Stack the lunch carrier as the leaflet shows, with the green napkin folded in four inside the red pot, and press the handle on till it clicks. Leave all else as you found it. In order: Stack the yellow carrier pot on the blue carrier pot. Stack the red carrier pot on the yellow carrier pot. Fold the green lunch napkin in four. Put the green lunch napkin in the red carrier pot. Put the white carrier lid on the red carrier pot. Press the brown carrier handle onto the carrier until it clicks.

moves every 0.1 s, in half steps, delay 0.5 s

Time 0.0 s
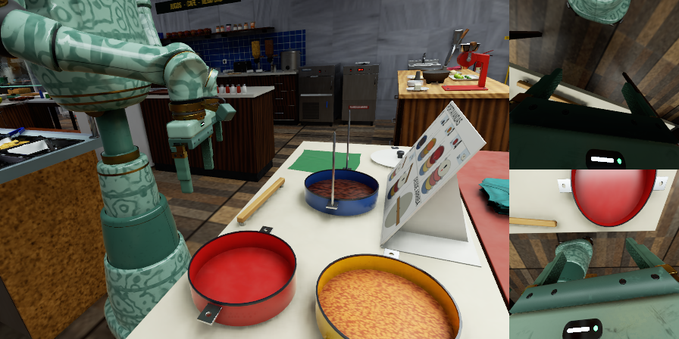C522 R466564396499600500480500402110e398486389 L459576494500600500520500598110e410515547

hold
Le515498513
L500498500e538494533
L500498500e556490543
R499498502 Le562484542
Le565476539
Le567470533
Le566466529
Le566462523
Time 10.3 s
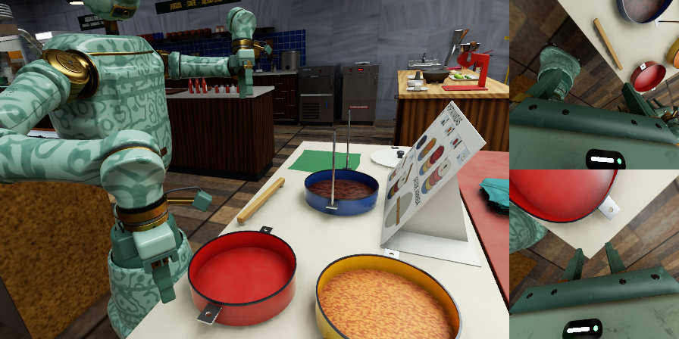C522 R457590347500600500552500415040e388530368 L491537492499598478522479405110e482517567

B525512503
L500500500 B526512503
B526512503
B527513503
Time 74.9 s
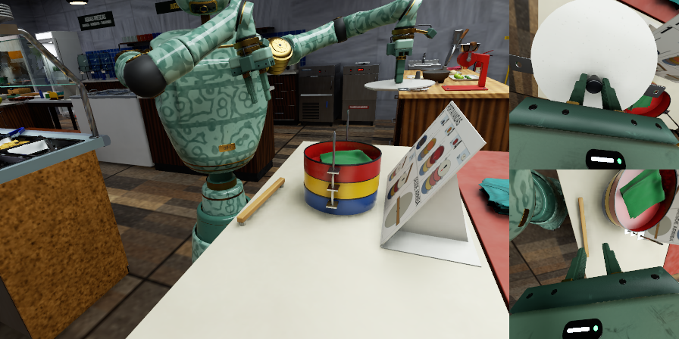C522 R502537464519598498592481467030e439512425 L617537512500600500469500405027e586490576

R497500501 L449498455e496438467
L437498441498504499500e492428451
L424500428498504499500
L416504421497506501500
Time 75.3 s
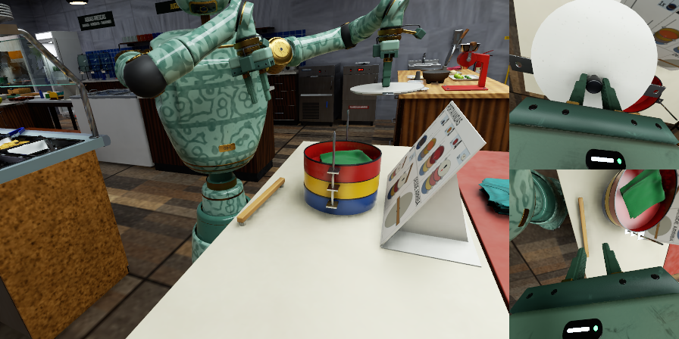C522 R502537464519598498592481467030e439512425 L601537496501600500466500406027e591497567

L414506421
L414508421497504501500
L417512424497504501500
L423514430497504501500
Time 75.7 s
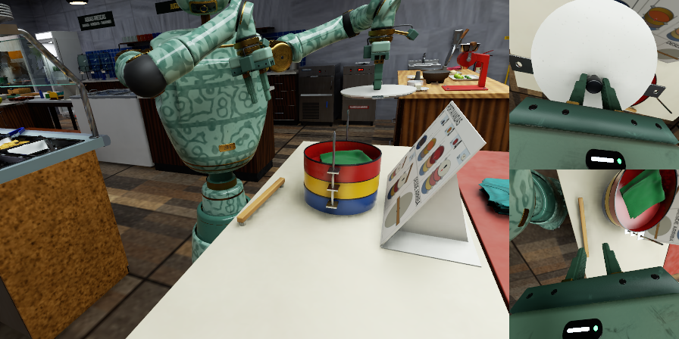C522 R502537464519598498592481467030e439512425 L590537486501600500465501406027e590484558

L434516442497504501500e481494425
L461518465e498514453
L485518487e506518481
L497512497
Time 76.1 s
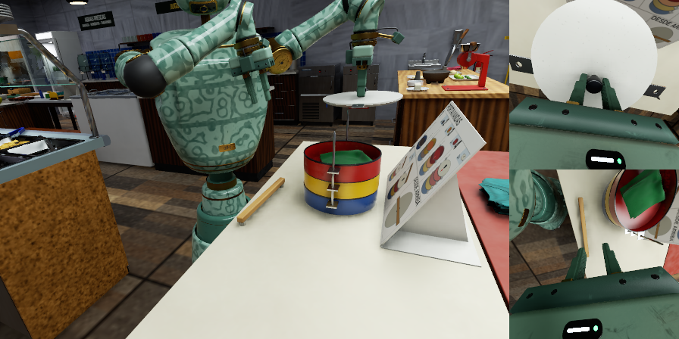C522 R502537464519598498592481467030e439512425 L572539469501600500462501407027e586469539

L500506500
hold
hold
hold
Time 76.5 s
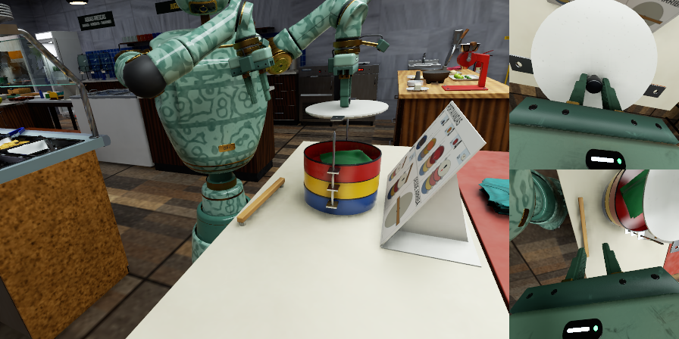C522 R502537464519598498592481467030e439512425 L559543457501600500460500408027e582467523

hold
hold
L497498501
hold
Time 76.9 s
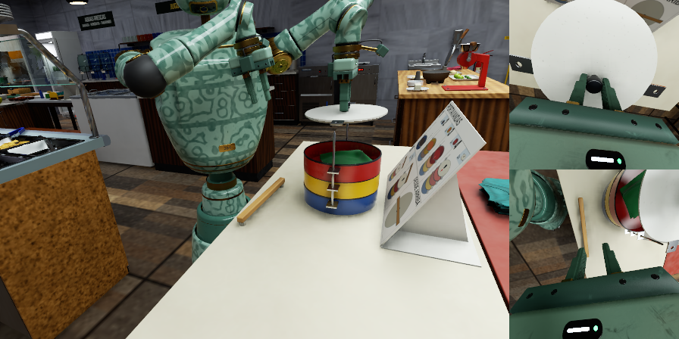C522 R502537464520598498592481467030e439512425 L559545457500600499460500408027e582469522

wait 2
L497502503501500503500
L494508505
L494512505501500503500
L494514505501500503500
L496514505
L499514504
L499520502
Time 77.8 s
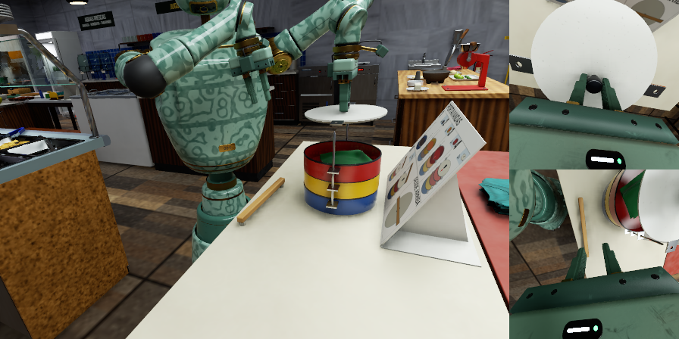C522 R502537464520598498592481467030e439512425 L558546457500600500460500408027e583469522

L500530500
L500548500
L499564502
L499572502
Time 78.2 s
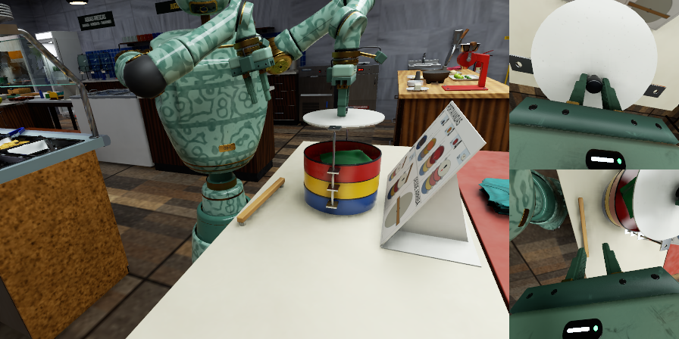C522 R502537464519598498592481467030e439512425 L557549458498600501460500408027e583470521

L500568500
L498552499
L497532501
L499514502
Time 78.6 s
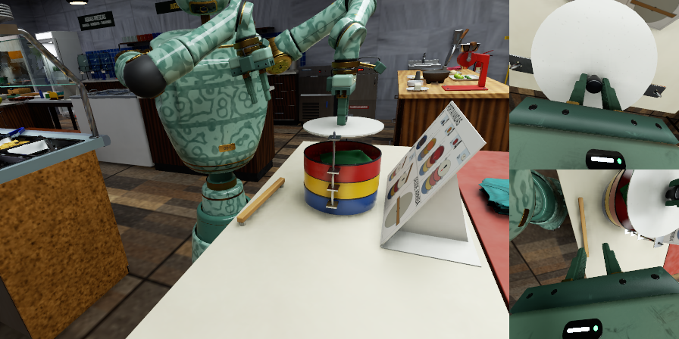C522 R502537464520598498592481467030e439512425 L557556458498600501460500408027e584473519

L499502502
hold
hold
R492508498499502502520 L499498502500500500533
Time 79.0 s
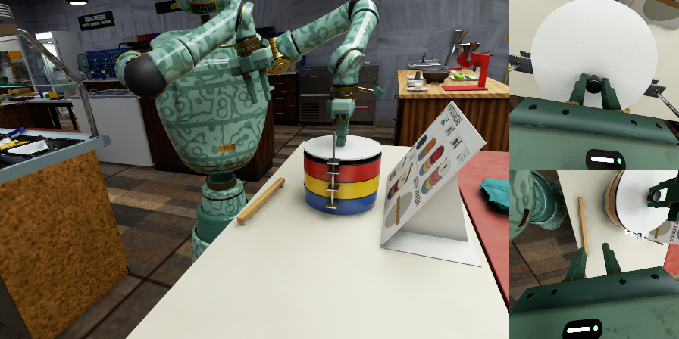C522 R502537464519598498592481467030e439512425 L558571458498600501460500408027e585480514

R483520495501506503500 L499496502
R468538490501514503500 L500486500
R455556484501520504500 L498470499e501492511
R440572477502526507500 L496442505e499480523
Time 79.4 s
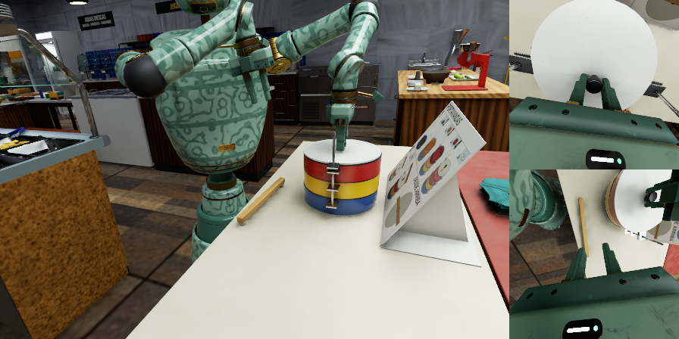C522 R502537464520598498592481467030e439512425 L557573458498600501460500408027e586481513

R431586474501530509500 L494418513
R427590473501532509500e426560494 L485400529
R427590473503532509500e422566501 L479394542501500498500
R429590474503530509500e419562506 L477402547501500496500
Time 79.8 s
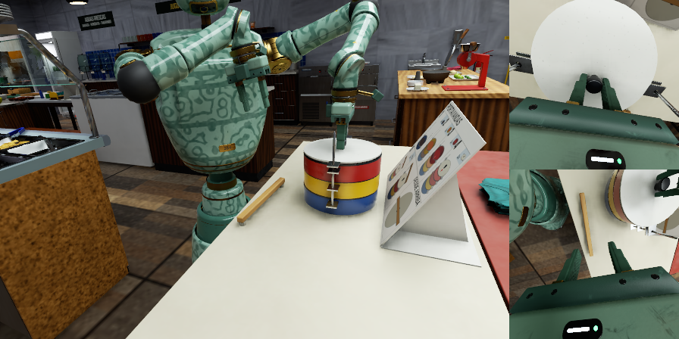C522 R497543462518598497590483460050e435514424 L558571458498600501460500408027e586480514

R429592474503530509500e416562514 L480420544
R429590474503532509500e413564523 L486446531501500498500
R430588476504532508500 L490468518
R438578478505528506500 L495484509
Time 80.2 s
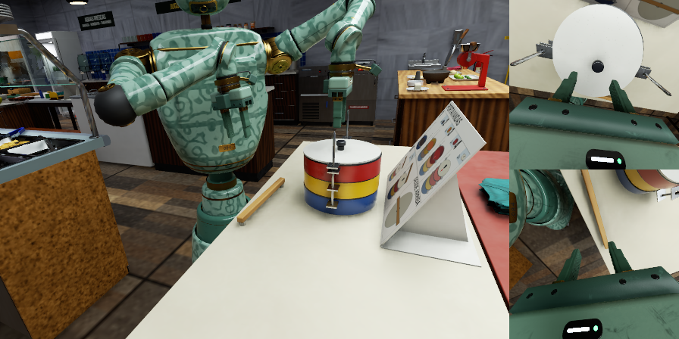C522 R483562456511599496580488441050e421526421 L555553462498600500460499408060e585473521

R447564481505522506500 L498492506
R464542487501514504500 L499496502
R481524494499508502500
R490512497500504500500
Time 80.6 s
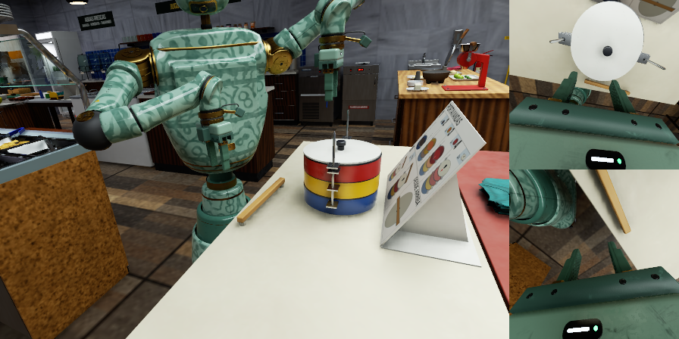C522 R467582451504600497564495423050e402540425 L552538469500600499460499408060e583465532

hold
R498500499
hold
hold
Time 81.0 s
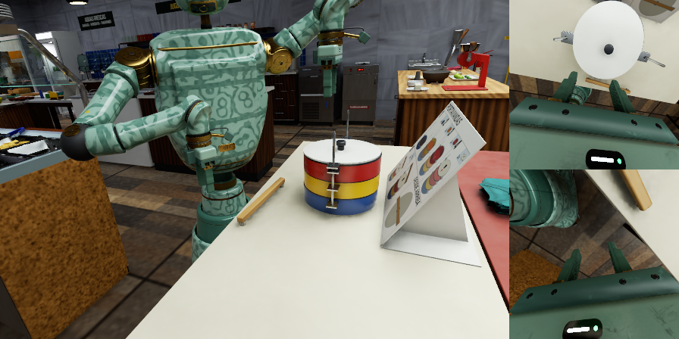C522 R458594447500600499553499415050e388548431 L551537470500600500460500408060e582464534

hold
hold
R502500501
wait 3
B500500503
B500500513
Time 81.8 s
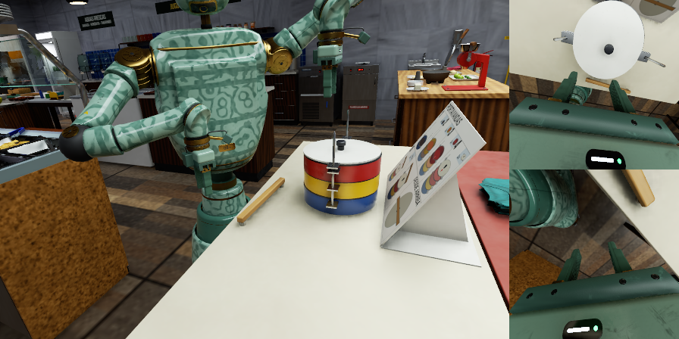C522 R457595447500600499552499414050e387549432 L551537470500600500460500408060e582464533

B500500527
B500499540
B500499552
B501499562
B501499569
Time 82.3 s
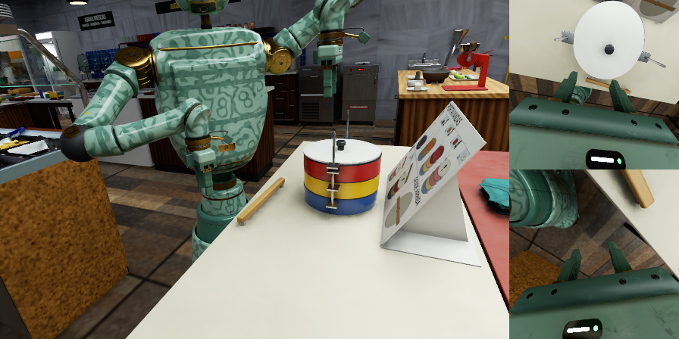C522 R458595447500600499552499415050e387549432 L552537471500600500461500408060e582464534

B500499573
B500499574
B501499571
B501499566
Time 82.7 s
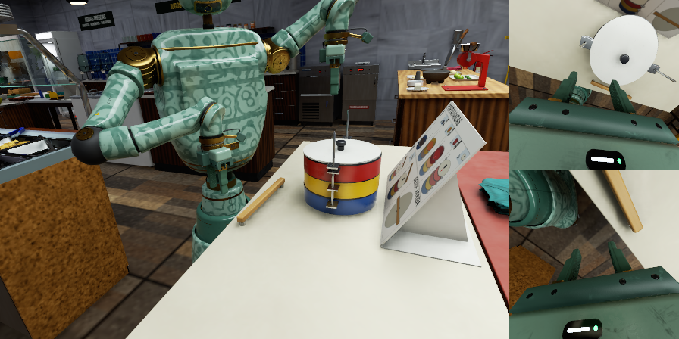C522 R469595448500600500563499422050e399549424 L559537484500600500473500404060e581464548

B500500557
B500500546
B500500533
B500500519
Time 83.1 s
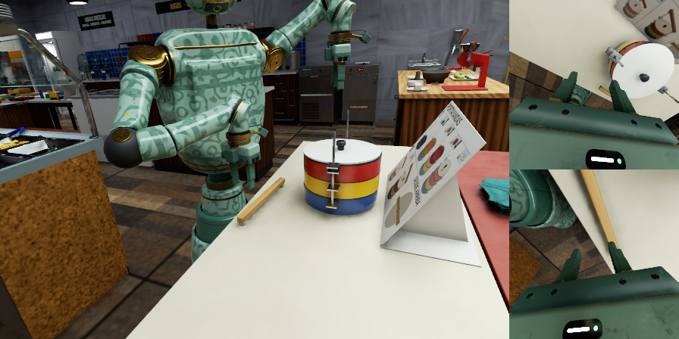C522 R487595452500600500578499438050e423549414 L567537507500600500495500400060e575464574

hold
hold
hold
hold
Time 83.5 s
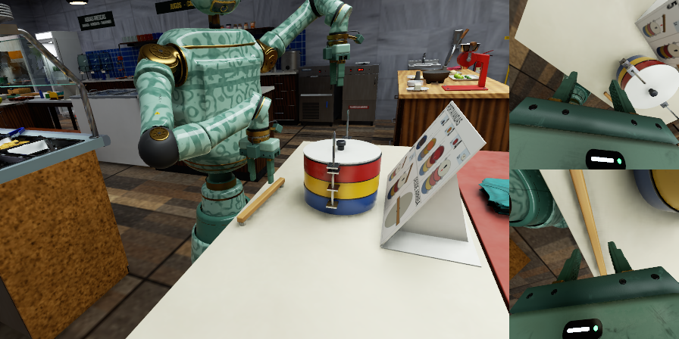C522 R499595458500600500587499451050e444549410 L570537525500600500510500401060e566464593

R496508499
R492520498
R489538495500502500500
R489554495
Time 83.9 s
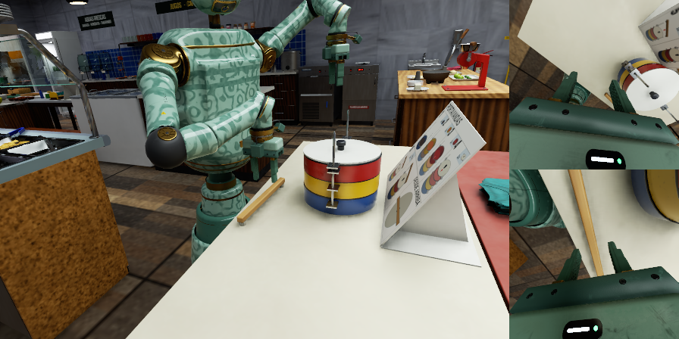C522 R501595459501600500588499453050e448549410 L570537527500600500513500401060e564464597

R492560498500502500500
R498554499
R500538500500500500500
R500524500
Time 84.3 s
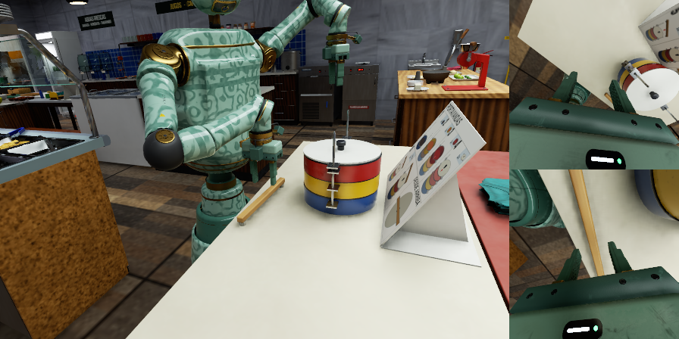C522 R500598458500600500588499453050e446550410 L570537527500600500512500401060e564464597

R500512500
R500506500
hold
hold
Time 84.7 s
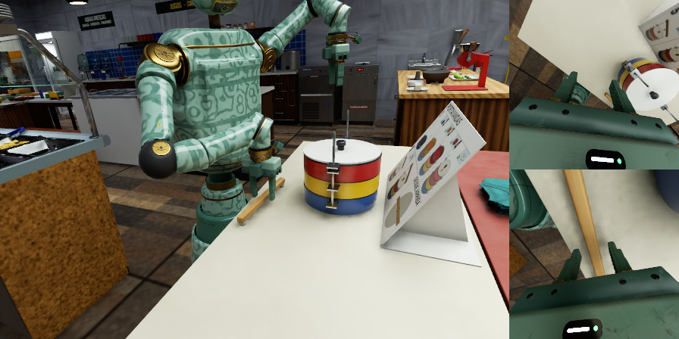C522 R498610458500600500587500451050e441556414 L570537527500600500512500401060e564464597

hold
R500500500500500500460
R500500500500500500460
R499498502500500500461
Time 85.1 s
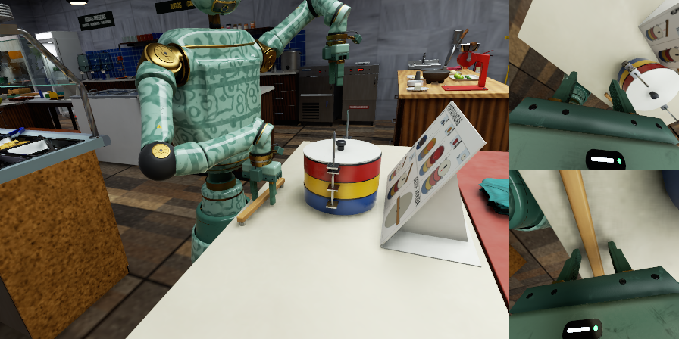C522 R498613457500600500588500452050e440558415 L570537527500600500512500401060e564464597

hold
R498492499
R498480499
R506458500
R518434502
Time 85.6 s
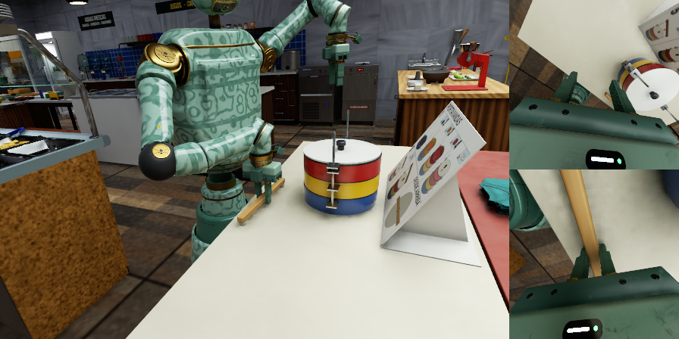C522 R499613457500600500588500452019e440558415 L570537527500600500512500401060e564464597

R535416502500498500500e553460483
R549408503e569450486
R558406503499496502500e579438489
R560404502e578430491
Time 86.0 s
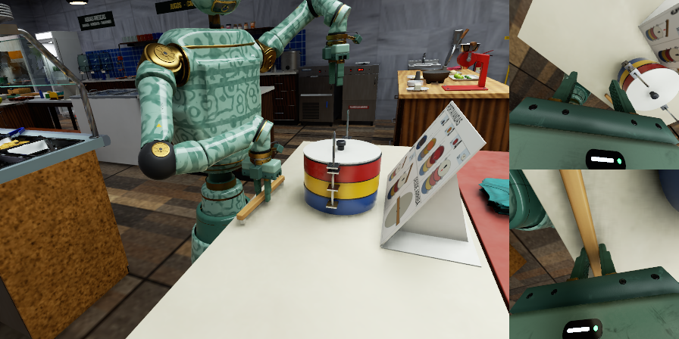C522 R498610457500600500588500452019e441557414 L570537527500600500512500401060e564464597

R562404503500498500500
R562404503501498498500
R560404502501496498500
R560404502500496500500
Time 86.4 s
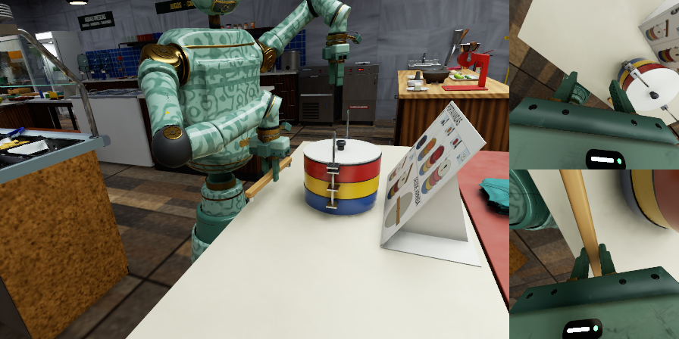C522 R507592458500600500588500453019e451549411 L570537527500600500512500401060e564464597

R562406503500496500500e555430519
R566410504e550436526
R572418504501496498500e552440535
R583428503e555448544
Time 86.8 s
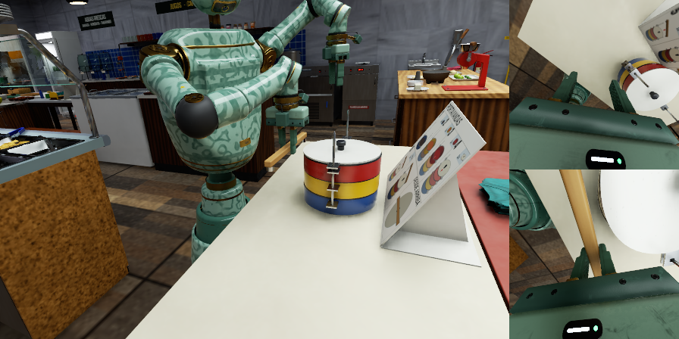C522 R520572458500600499589500455019e467533410 L570537527500600500512500401060e564464597

R589450503499496497500e557470553
R591478503499494497500
R569504501
R535518501
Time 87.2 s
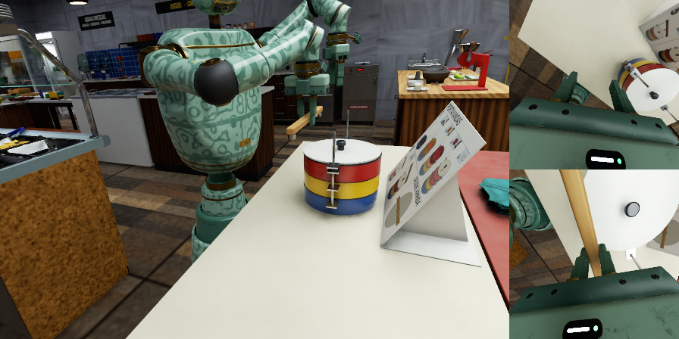C522 R535552458500600500590500457019e479517414 L570537527501600500512500401060e564464597

R511520499
R501514498
hold
R500502500
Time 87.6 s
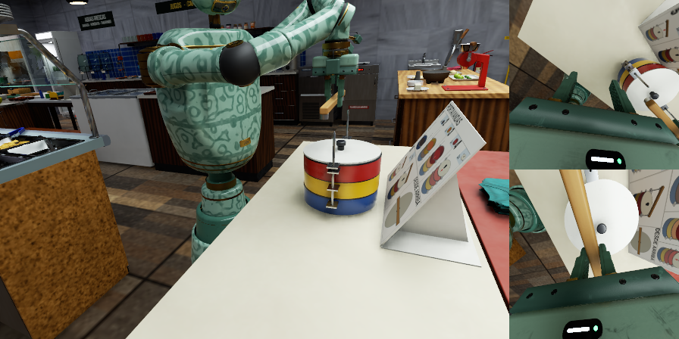C522 R553543459499600500592501461019e492509425 L570537527500600500512500401060e564464597

hold
hold
hold
R501504498
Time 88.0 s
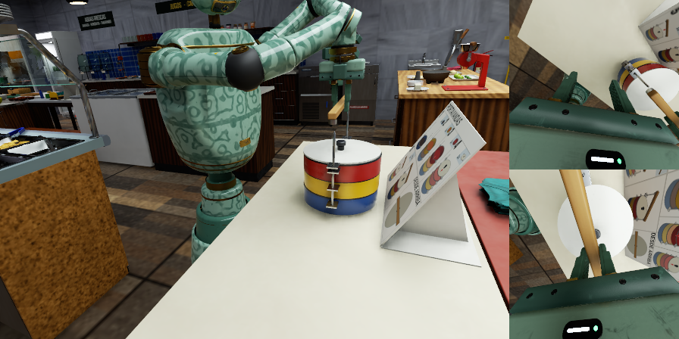C522 R556547459501600500592499461019e494512428 L570537527500600500512500401060e564464597

R501510496501500503500
R502512494
R502512494
R501514496
R501514498
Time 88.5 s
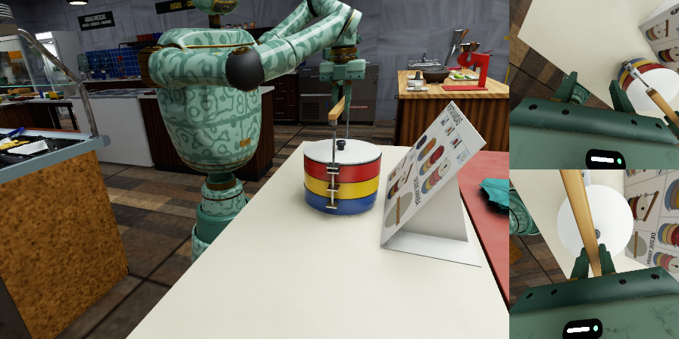C522 R556547459501600499592499461019e494512428 L570537527500600500512500401060e564464597

R500516500
R497516501
R498516499
R500514500
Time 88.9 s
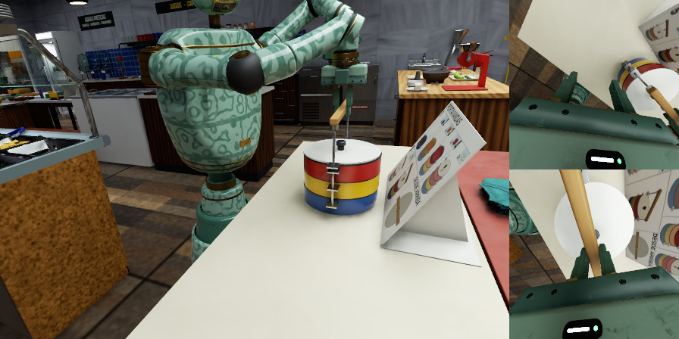C522 R557550458499600500592501461019e494514429 L570537527500600500512500401060e564464597

R500520500
R500524500
R498526499
hold
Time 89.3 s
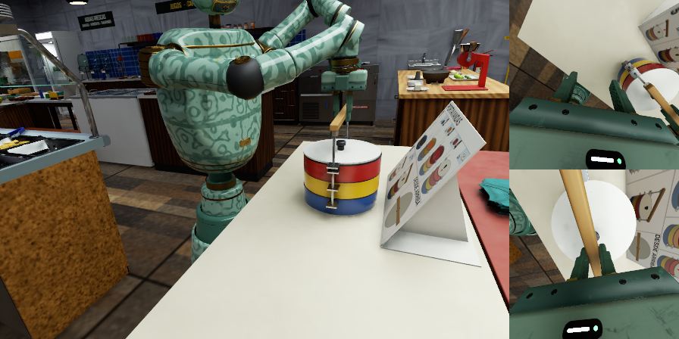C522 R557554457500600500592500461019e494517429 L570537527500600500512500401060e564464597

hold
hold
R500510500
R500498500
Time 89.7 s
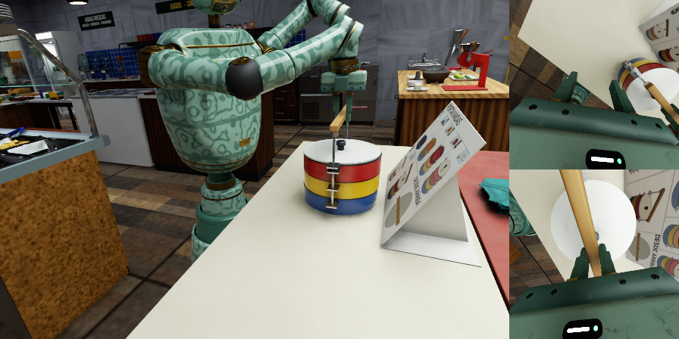C522 R557554457500600500592500461019e494517429 L569537527501600500512500401060e564464597

R500492500
R500488500
hold
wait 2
R499488502500500500531
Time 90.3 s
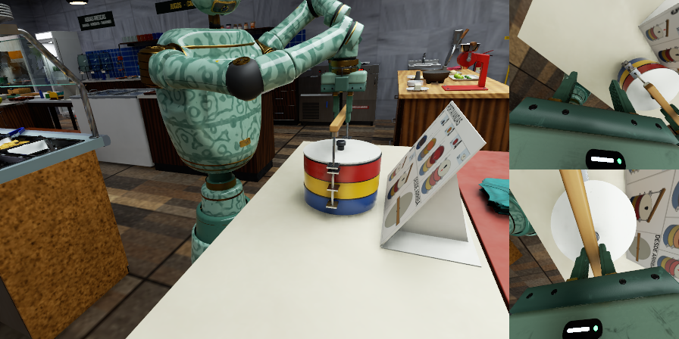C522 R557554457500600500592500461019e494517429 L570537527500600500512500401060e564464597

hold
hold
hold
R499492497
R498480499
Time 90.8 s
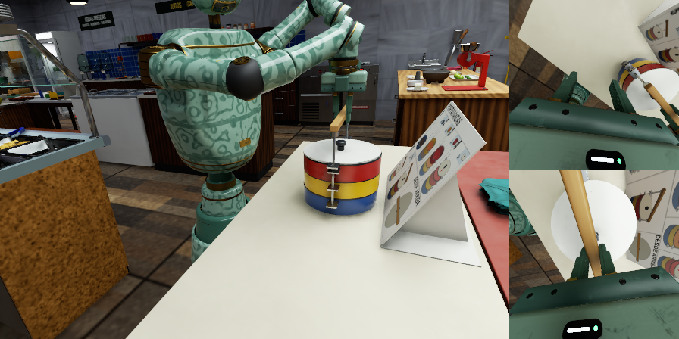C522 R557554457500600500592500461022e494517428 L570537527500600500512500401060e564464597

R494462500e503476499
R486442498e498460493
R459442489
R417466478
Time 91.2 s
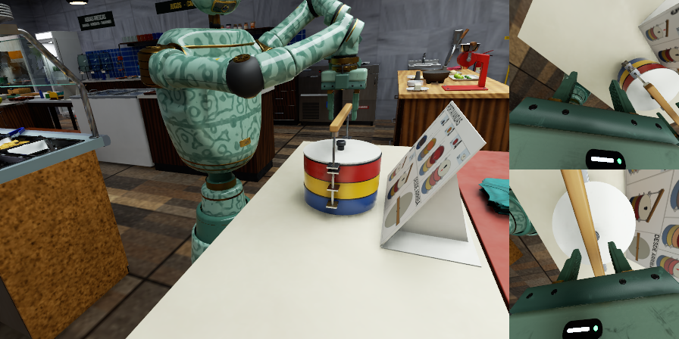C522 R557552458499600500592501461050e494516429 L570537527500600500512500401060e564464597

R386490471
R374498467
R382498469e411496435
R397500474e419500450
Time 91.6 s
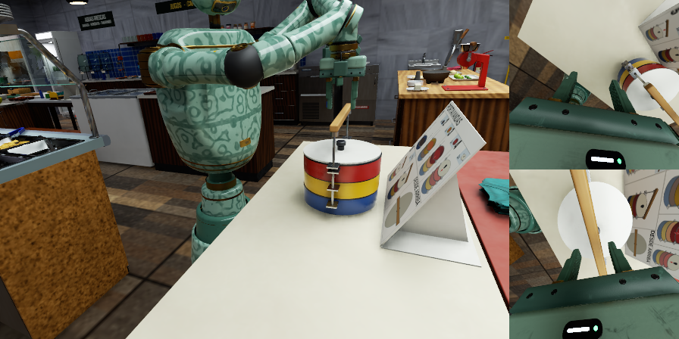C522 R555543457500600500592500461050e494511428 L570537527500600500512500401060e564464597

R420502481
R449502488
R473500494e480488492
R488500498e485484493
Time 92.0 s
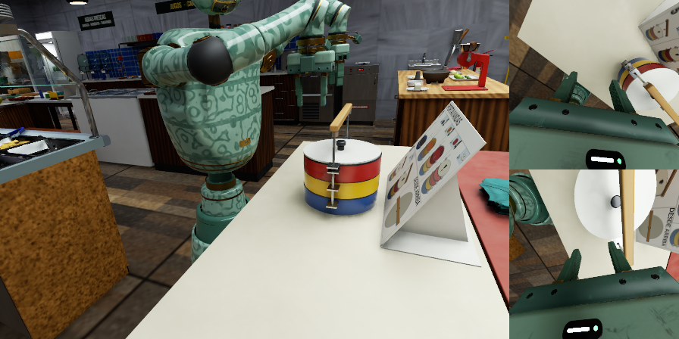C522 R531540451501600500592499460050e478506412 L570537527500600500512500401060e564464597

R494500498
hold
hold
hold
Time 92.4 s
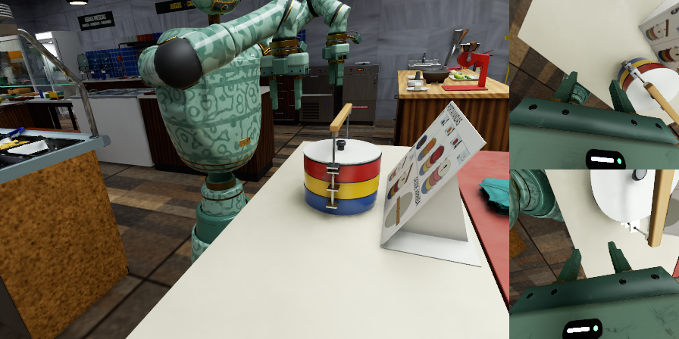C522 R517540447500600500592500461050e464506404 L570537527500600500512500401060e564464597

hold
hold
hold
hold
